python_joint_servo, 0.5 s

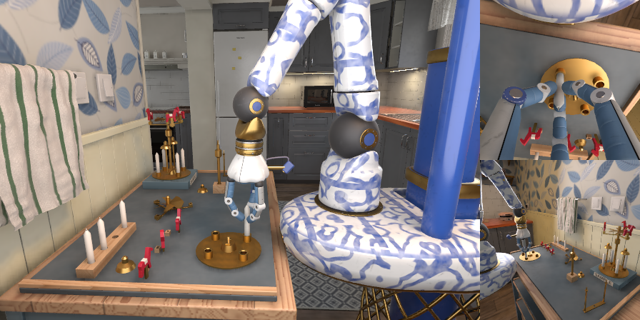R joints -18 3 -3 146 -4 30 -47, 311 57 905, 3 -3 -100, 41 91 -2, 9, tips 0 -13 146, 10 6 146, -10 5 146. Torso joints 518. Camera 321 668 1191, 1 -97 -25, -100 -1 -1
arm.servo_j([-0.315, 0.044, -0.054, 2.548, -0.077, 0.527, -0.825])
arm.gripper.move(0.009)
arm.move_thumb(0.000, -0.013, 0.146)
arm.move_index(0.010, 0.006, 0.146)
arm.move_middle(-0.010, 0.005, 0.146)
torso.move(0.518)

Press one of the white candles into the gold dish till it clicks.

arm.servo_j([-0.315, -0.042, -0.052, 2.515, -0.072, 0.646, -0.832])
arm.gripper.move(0.026)
arm.move_thumb(0.000, -0.024, 0.146)
arm.move_index(0.020, 0.011, 0.147)
arm.move_middle(-0.020, 0.011, 0.147)
